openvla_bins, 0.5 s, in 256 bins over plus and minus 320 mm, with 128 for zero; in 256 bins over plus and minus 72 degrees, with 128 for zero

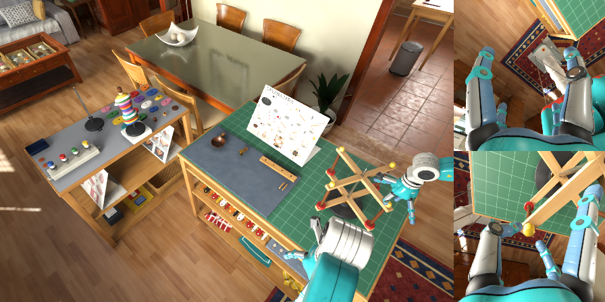R 620 187 955, 0 64 76, 95 -24 21, 35, tips 0 -24 123, 94 0 111, 0 25 123, -95 0 110. L 202 293 588, 2 65 76, 67 -57 47, 126, tips 0 73 123, 73 0 123, 0 -73 123, -73 0 123. Base. Camera 1133, -2 -65 -76

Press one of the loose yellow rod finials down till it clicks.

128 121 120 128 128 128 71 128 128 128 128 128 127 128 128 128 128 128 128 128 128 128 128 128 128 255 128 128 128 128 128 128 128 128 128 128 128 128 128 128 128
